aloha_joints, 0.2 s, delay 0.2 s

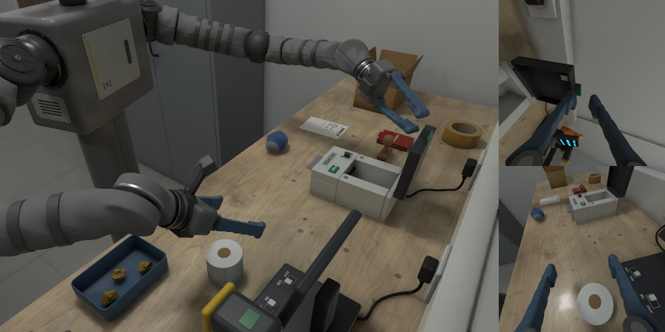R joints 41 71 -47 112 -88 55 -59, 524 -238 118, 34 71 -61, 91 -41 3, 108. L joints 73 23 -62 59 -92 35 -132, 842 50 247, 67 -69 -29, 20 -21 96, 30. Camera 733 -728 617, -28 77 -58, 94 33 -1
[1.272, 0.410, -1.079, 1.034, -1.604, 0.615, -2.300, 0.25, 0.712, 1.239, -0.820, 1.947, -1.531, 0.968, -1.029, 0.87]

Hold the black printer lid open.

[1.217, 0.425, -1.052, 1.036, -1.562, 0.605, -2.379, 0.25, 0.362, 1.548, -0.726, 1.935, -0.844, 0.689, -1.524, 0.87]
